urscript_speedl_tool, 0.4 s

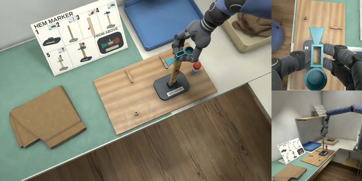R 191 1098 621, -40 90 -14, -41 -4 91, 15, tips 0 -19 175, 15 18 177, -15 18 177. Base. Camera 1441, 0 92 38, 100 0 0

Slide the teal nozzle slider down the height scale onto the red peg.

speedl(in_tool([-0.024, -0.004, 0.053, 0.00, 0.00, 0.00]), a=5)
rq_move(255)
set_thumb([0.000, 0.000, 0.000])
set_index([0.000, 0.000, 0.000])
set_middle([0.000, 0.000, 0.000])
set_base([0.000, 0.000, 0.000])
